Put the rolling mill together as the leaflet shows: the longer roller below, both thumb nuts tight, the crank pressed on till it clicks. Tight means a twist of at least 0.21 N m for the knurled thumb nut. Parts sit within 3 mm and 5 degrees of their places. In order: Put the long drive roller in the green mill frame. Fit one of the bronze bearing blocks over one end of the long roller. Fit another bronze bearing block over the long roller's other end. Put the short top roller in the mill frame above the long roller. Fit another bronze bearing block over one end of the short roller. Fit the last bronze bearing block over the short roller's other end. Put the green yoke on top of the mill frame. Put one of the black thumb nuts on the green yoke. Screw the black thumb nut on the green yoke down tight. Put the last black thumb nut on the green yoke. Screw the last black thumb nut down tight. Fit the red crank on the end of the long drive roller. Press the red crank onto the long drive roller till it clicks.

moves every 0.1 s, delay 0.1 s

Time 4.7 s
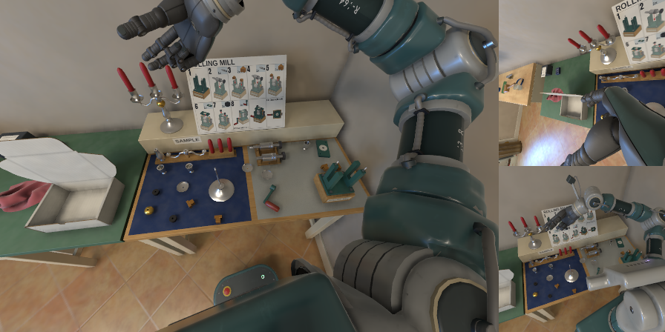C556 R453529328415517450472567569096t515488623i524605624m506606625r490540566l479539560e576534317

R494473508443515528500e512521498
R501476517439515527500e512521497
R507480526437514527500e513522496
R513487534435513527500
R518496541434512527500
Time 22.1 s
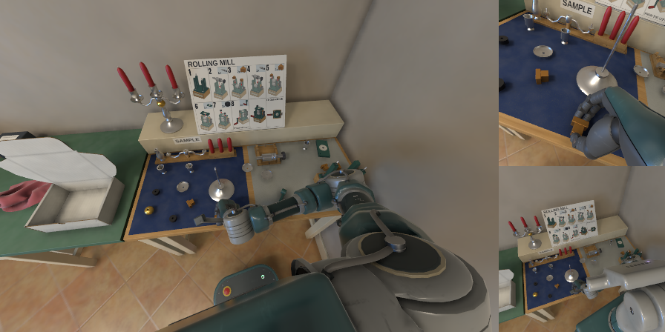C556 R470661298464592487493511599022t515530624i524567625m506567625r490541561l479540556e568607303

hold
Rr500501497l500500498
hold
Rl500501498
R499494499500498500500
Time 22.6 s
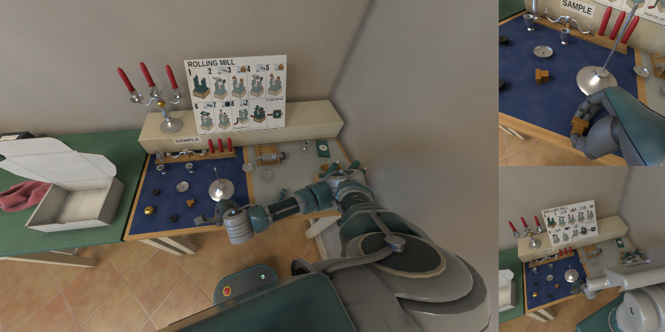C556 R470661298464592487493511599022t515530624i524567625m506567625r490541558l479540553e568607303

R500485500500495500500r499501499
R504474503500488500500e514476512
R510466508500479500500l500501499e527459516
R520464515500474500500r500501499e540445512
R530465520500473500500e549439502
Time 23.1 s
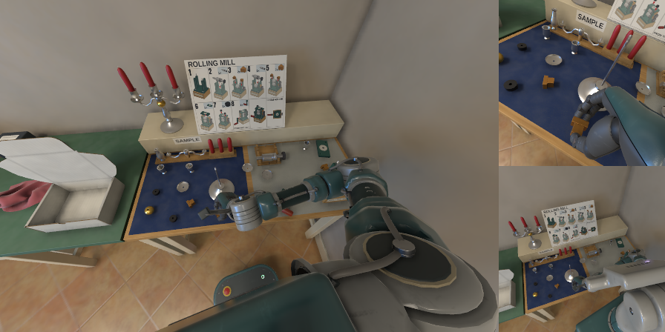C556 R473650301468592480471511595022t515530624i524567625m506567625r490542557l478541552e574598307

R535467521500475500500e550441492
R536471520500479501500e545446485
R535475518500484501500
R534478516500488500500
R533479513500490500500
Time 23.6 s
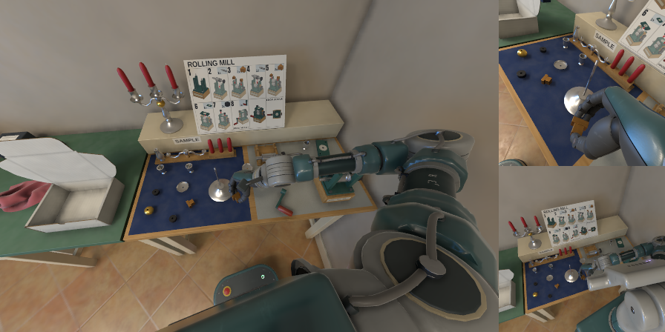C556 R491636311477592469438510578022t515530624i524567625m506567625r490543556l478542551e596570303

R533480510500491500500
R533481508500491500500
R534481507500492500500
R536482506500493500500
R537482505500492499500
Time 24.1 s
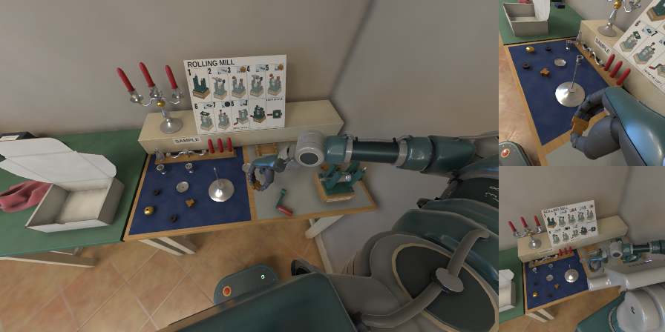C556 R509626316481592466427510568022t515530624i524567625m506567625r490543556l478542551e609559289

R538483505500491500500
R539484505500489500500
R542486506500487500500
R543488508500485500500
R546490510500483500500
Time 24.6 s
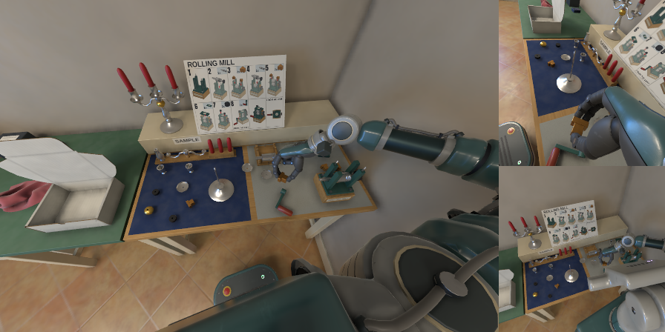C556 R530618320488592463416510553022t515530624i524567625m506567625r490543556l478542551e617554274

R549491511500480499500
R552492512500477499500
R555493513500474499500
R555495514500473500500
R552497513500475499500
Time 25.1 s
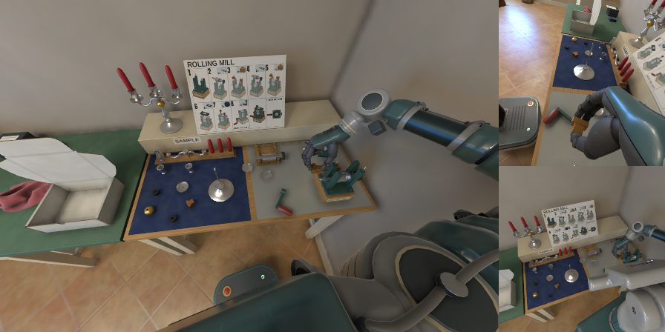C556 R558614327503592462402510517022t515530624i524567625m506567625r490543556l478542551e617554272

R542499510500479499500
R529499506500485499500
R516500503500491499500
R506500500
R501500499500498499500
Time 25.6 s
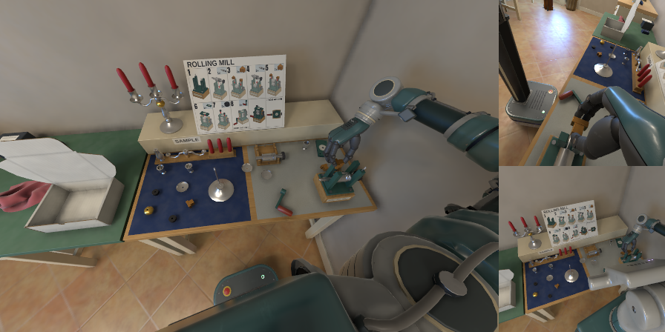C556 R575613331513592464401509490022t515530624i524567625m506567625r490543556l478542551e615555277

R499499498500499499500
R499499499
R500504499500500500500
R502512500501500502500
R503516500501500503500
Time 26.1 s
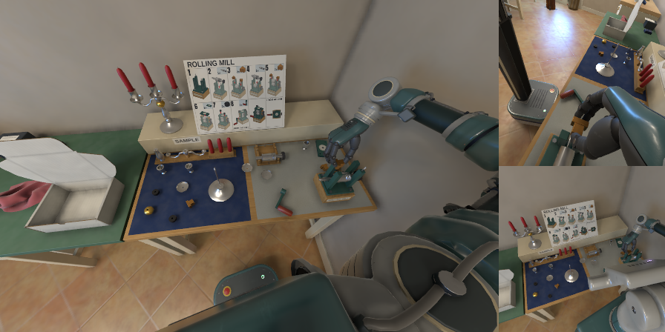C556 R576615331513592464401510488022t515530624i524567625m506567625r490543556l478542551e615555278

R502514500
R500512499500500501500
R499513499t501516496m500490496
R499517499
R499520499
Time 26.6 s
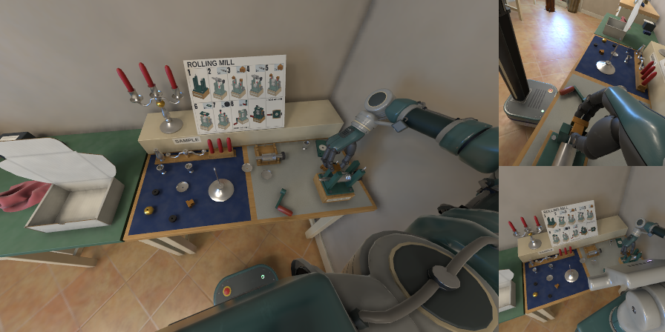C556 R576623331511593464401507488022t515530624i524566625m507567625r490543556l478542551e614556279

R500522499t501508498i499496499m499495498
R500521499t500500499i500501500m499500500
R500518499t500499499m500501500e498501506
R501513499t500499499i500502500m500502500e498500505
R501506499t500499500i500502500m500503500e498500504
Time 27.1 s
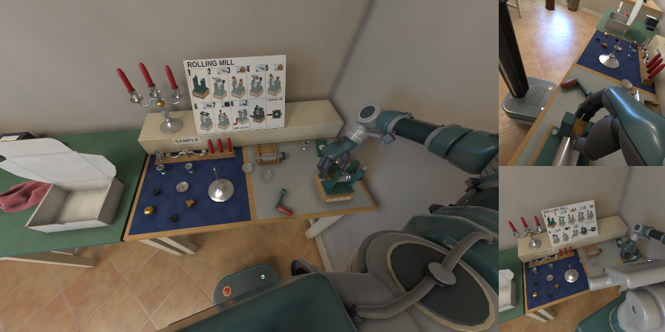C556 R577634331511593464401507488025t515528624i524568625m506568625r490543556l478542551e613558282

Rt500498500i500503500m500503500
R499500499
R499500499t500497500i500501500
hold
R500494498
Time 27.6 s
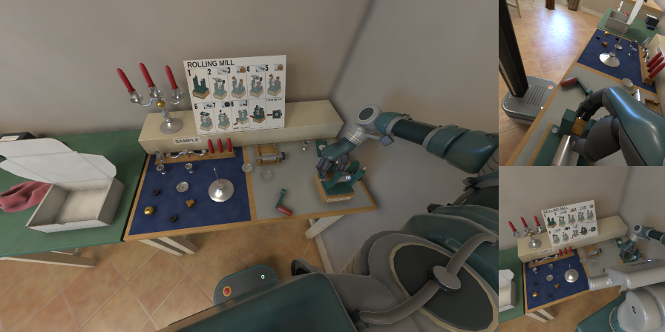C556 R577635332511593464401507488030t516526623i524571625m506571625r490543556l478542551e613558282

R500482498t499498501m500499500
R499472498t500498501r500500503l500499501
R498467498m500500501r500499504l501498505
R497467498500499500500t500498500i500502500m500502500r500498507l500499504
R493467498500498500500t500498500l500499503
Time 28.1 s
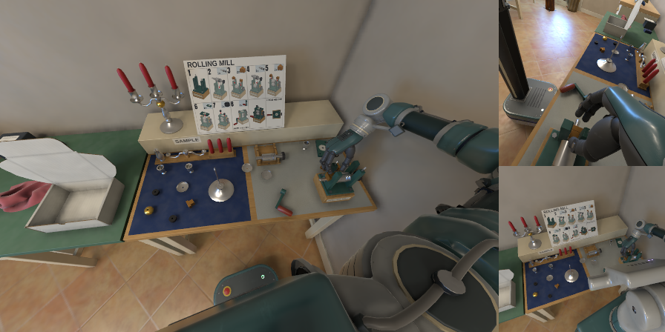C556 R577624332511593465401507488033t515523624i524571625m506571625r490542559l478540554e614556280

R482471495500495501500r500500503l500500502
R467479491500492501500r500500502
R452489488501490501500r500500502l501500502
R442499486501490502500
R437506484501489502500r500500502l500500502
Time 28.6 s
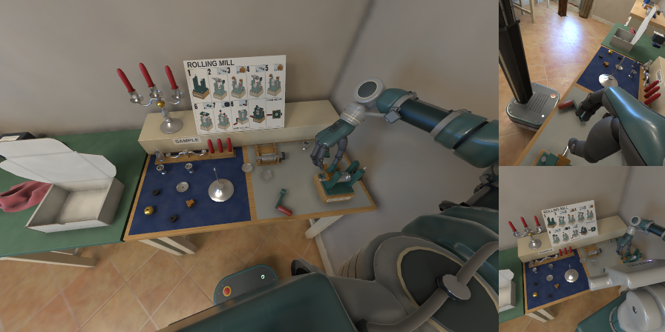C556 R562613328514593467403506476036t515521624i524572625m506573625r490541564l478540557e613555281

R436510484500489502500r500499501e485504528
R436512483500489502500e480503532
R436512483501489502500
R436513481501489502500l501499501
R437513481501490503500
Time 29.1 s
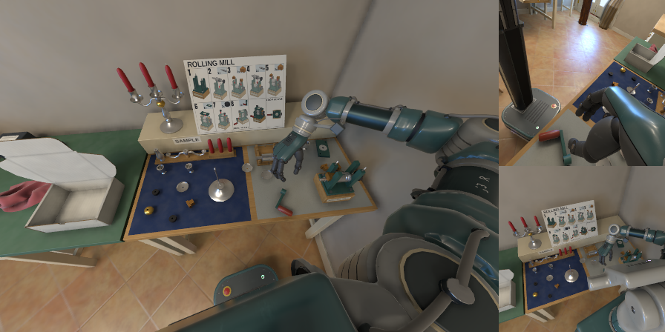C556 R529619320517594471410503457036t515521624i524573625m506573625r490540566l478540559e604557296

R437513482501490503500e462510536
R437514483500490502500e457511536
R437515485500490502500e451511535
R437516487500491502500
R437517490501493502500
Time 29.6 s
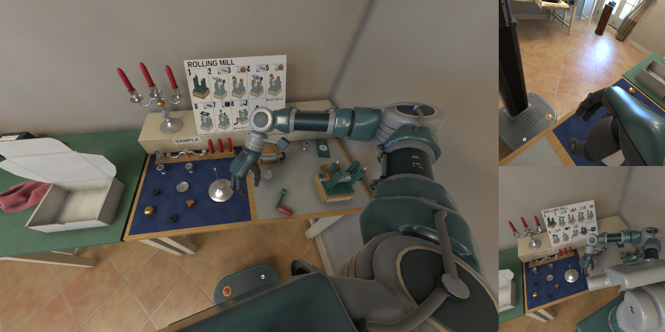C556 R497627312519595474419500441036t515521624i524573625m506573625r490540566l479539560e583563315

R437519493501494502500
R438521496501495502500e439517517
R439523499500497501500e438515512
R440526502
R442529506501501500500
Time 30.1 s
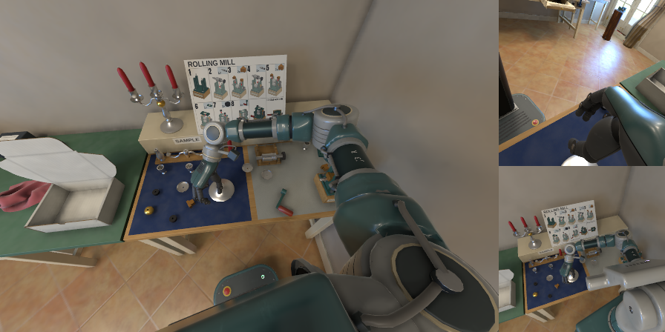C556 R465638310520595476425499434036t515521624i524573625m506573625r490540566l479539560e552572326

R446530508501503500500
R453529510501505500500
R464526509501506500500e461514491
R477519508501505500500
R488511505
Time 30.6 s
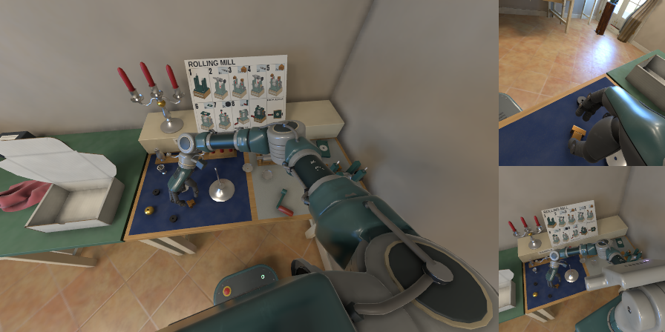C556 R441652314519595475421500439036t515521624i524573625m506573625r490540566l479539560e525582323

R496504502
R499501500
R500500500500501500500
R500500499
hold
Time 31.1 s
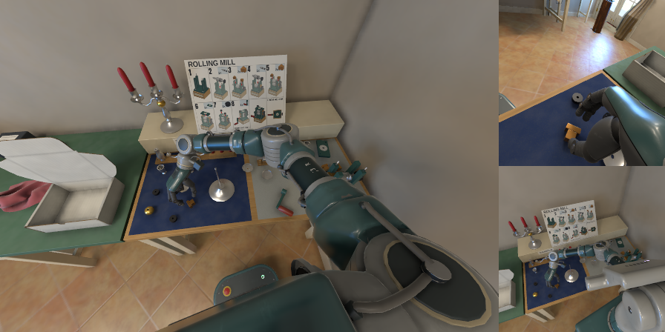C556 R439654316518595475420500440036t515521624i524573625m506573625r490540566l479539560e521583322

R501503498
R502511498
R503516498
R501515498
R500511498t500506500i500495500m500495500
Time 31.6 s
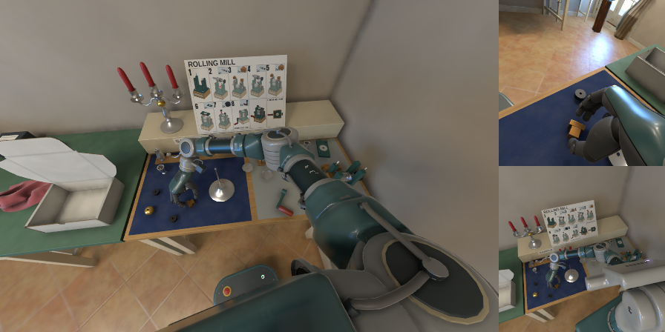C556 R440659315518595475420500440036t515521624i524573625m506573625r490540566l479539560e521585321

R499506499t500511500i500490500m500489500
Rt500504499i500499500m500499500
R500500499t501509498i499496499m500497499r500501498l500501498
Rt501516495i499495498m500495497r500500497l500500497
Rt501518495i499491498m499491497l501500497
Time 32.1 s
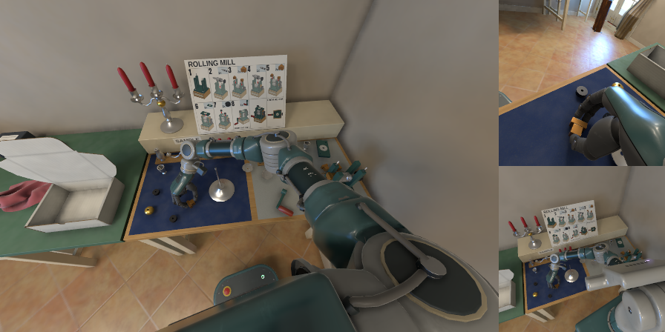C556 R440661315518595475420500440024t515529624i524568625m506568625r490540565l479539559e520587320

Rr500500497l501500497
R500493499500502500500t501516495i499491498m499491497r500500497
R500482499500504500500t502517495i499491498m500491497l500500498
R504468499501508500500r500500497l500500498e520480512
R510456500500515500500e535471515
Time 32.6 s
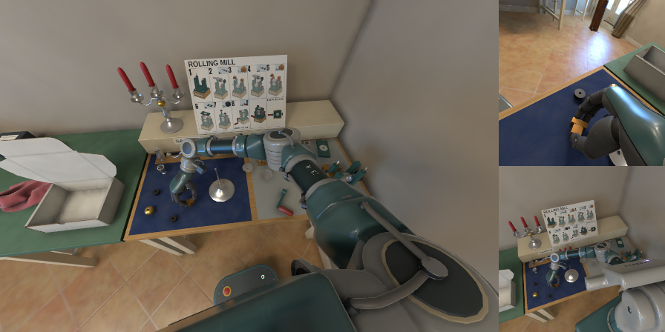C556 R440657315517595474417500444022t515530624i524566625m506567625r490540561l479539555e523586321

R520449501500522500500r500501497l500501498
R530447503500525500500
R538449503500526500500
R544453503499527500500r499501499l500501499e569464496
R549459504499528500500e569464488
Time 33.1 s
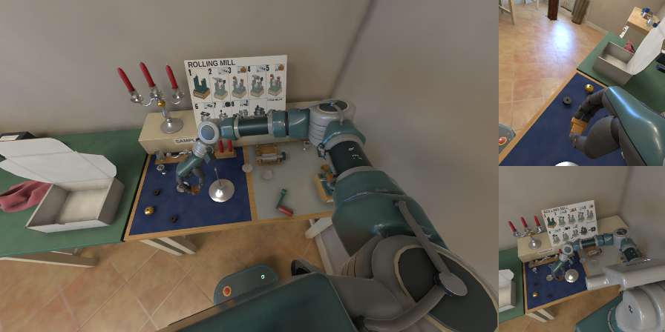C556 R453631317506595470402500481022t515530624i524566625m506567625r490541558l479540552e549569327

R553464505499528500500e570468479
R556468506499528500500r500501499l500501499e570474470
R557472507499529500500
R558477508499531500500
R560481509499532499500
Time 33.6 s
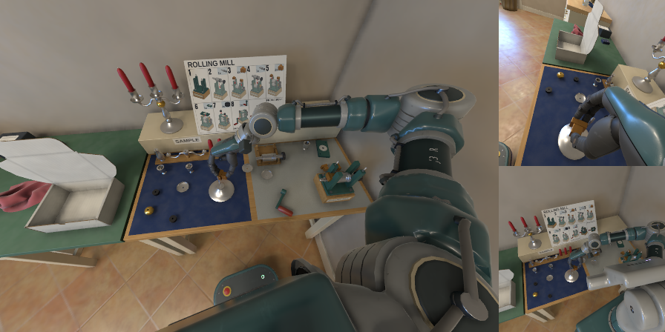C556 R481614321489595471406499533022t515530624i524566625m506567625r490542556l478542551e585553314

R560485510499532499500
R558489511499532500500
R556492511500533500500
R555494511500533499500
R554496510499533499500
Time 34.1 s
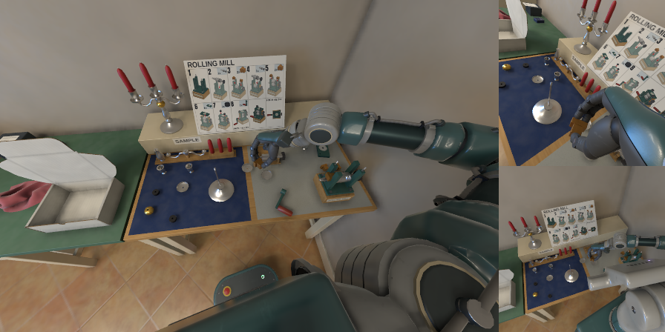C556 R511608328474595482440499580022t515530624i524566625m506567625r490542556l478542551e611553285

R553498510499533500500e518507449
R552499509500533500500e513509452
R551500508500533499500e510509458
R550499507500533499500e506508464
R549499506499533500500
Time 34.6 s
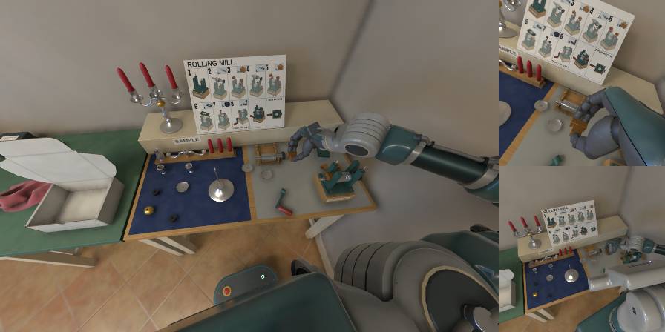C556 R539607334469595499496500600022t515530624i524566625m506567625r490542556l478542551e620557260

R548499505499532500500
R548500504499532499500
R548500502500533499500
R547500501500533499500e500505487
R545501499500533500500
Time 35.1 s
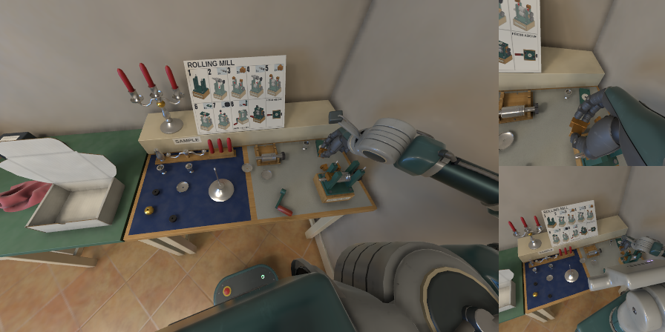C556 R565607337473595517552500585022t515530624i524566625m506567625r490542556l478542551e622559247

R545503497499533500500
R544505495499533500500
R544507494499533499500
R541509493499531499500e500503501
R536510492499528499500
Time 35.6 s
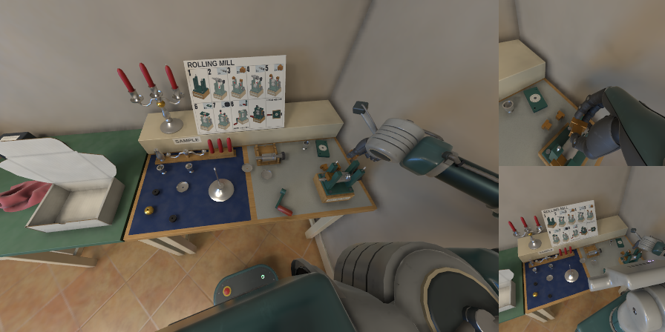C556 R591610335488595529593500536022t515530624i524566625m506567625r490542556l478542551e621560244

R528509492500523500500
R519507494500516500500
R510504496500509500500
R503501498
hold
